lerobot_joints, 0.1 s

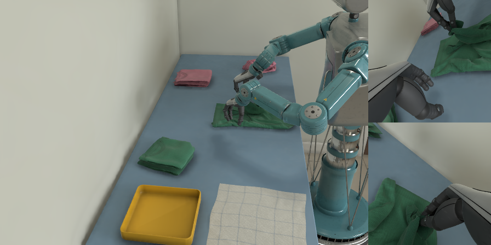R joints 70 12 -78 96 28 -99 89, 514 -22 117, -1 0 -100, 97 -26 -1, 0, tips 14 38 125, 21 50 125, 4 50 127. L joints 53 46 -51 98 65 -62 -5, 529 198 102, -1 0 -100, -71 70 0, 45, tips 15 -17 124, 21 -77 125, 4 -77 125. Torso joints 316. Base. Camera 452 1650 966, 18 -84 -52, -98 -18 -4
{"right_j1.pos": 70.3, "right_j2.pos": 12.3, "right_j3.pos": -78.2, "right_j4.pos": 96.3, "right_j5.pos": 27.6, "right_j6.pos": -99.3, "right_j7.pos": 88.9, "right_grip.pos": 0, "right_thumb_x.pos": 13.7, "right_thumb_y.pos": 37.9, "right_thumb_z.pos": 125.3, "right_index_x.pos": 21.0, "right_index_y.pos": 50.0, "right_index_z.pos": 125.3, "right_middle_x.pos": 4.0, "right_middle_y.pos": 49.5, "right_middle_z.pos": 126.6, "left_j1.pos": 52.9, "left_j2.pos": 45.8, "left_j3.pos": -50.6, "left_j4.pos": 98.5, "left_j5.pos": 64.8, "left_j6.pos": -61.6, "left_j7.pos": -4.8, "left_grip.pos": 47, "left_thumb_x.pos": 15.0, "left_thumb_y.pos": -17.2, "left_thumb_z.pos": 124.3, "left_index_x.pos": 20.9, "left_index_y.pos": -76.8, "left_index_z.pos": 125.5, "left_middle_x.pos": 4.1, "left_middle_y.pos": -77.1, "left_middle_z.pos": 125.4, "t1.pos": 316.1, "forward.pos": 0.0, "left.pos": 0.0, "turn_left.pos": 0.0}

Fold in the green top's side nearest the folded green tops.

{"right_j1.pos": 71.2, "right_j2.pos": 9.6, "right_j3.pos": -78.7, "right_j4.pos": 92.4, "right_j5.pos": 27.9, "right_j6.pos": -93.8, "right_j7.pos": 83.7, "right_grip.pos": 0, "right_thumb_x.pos": 19.6, "right_thumb_y.pos": 76.8, "right_thumb_z.pos": 105.2, "right_index_x.pos": 18.2, "right_index_y.pos": 27.9, "right_index_z.pos": 113.0, "right_middle_x.pos": 5.2, "right_middle_y.pos": 34.7, "right_middle_z.pos": 118.2, "left_j1.pos": 52.8, "left_j2.pos": 45.8, "left_j3.pos": -50.6, "left_j4.pos": 98.5, "left_j5.pos": 64.9, "left_j6.pos": -61.6, "left_j7.pos": -4.8, "left_grip.pos": 46, "left_thumb_x.pos": 15.1, "left_thumb_y.pos": -17.0, "left_thumb_z.pos": 124.3, "left_index_x.pos": 20.9, "left_index_y.pos": -76.9, "left_index_z.pos": 125.4, "left_middle_x.pos": 4.2, "left_middle_y.pos": -77.3, "left_middle_z.pos": 125.4, "t1.pos": 316.1, "forward.pos": 0.0, "left.pos": 0.0, "turn_left.pos": 0.0}
